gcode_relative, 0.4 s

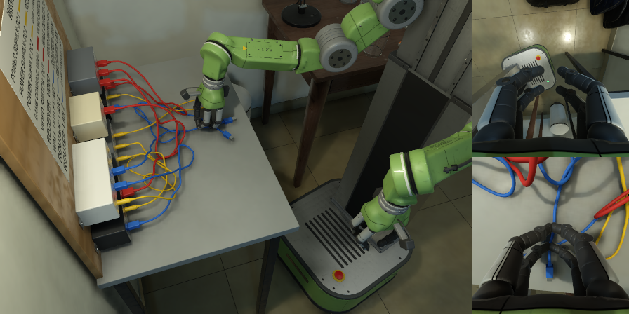R 411 -349 21, 21 -2 -98, -12 -99 0, 0, tips 18 -1 146, 18 7 148, -18 3 145, -18 -6 147. L 278 198 51, 0 0 -100, 94 -35 0, 20, tips 18 18 147, 18 -18 147, -18 -18 147, -18 18 147. Base. Camera 759 363 841, -34 -53 -78, -84 54 0

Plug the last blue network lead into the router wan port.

T1 G91 G1 X0.4 Y-0.3 Z0.0 A0.0 B0.0 C0.0 S20.6
T1 M100 (thumb) -0.4 -56.5 34.6
T1 M100 (index) 0.0 66.5 55.1
T1 M100 (middle) 0.0 65.9 50.5
T1 M100 (ring) 0.0 -65.9 52.3
T2 G91 G1 X0.0 Y0.0 Z0.0 A0.0 B0.0 C0.0 S19.8
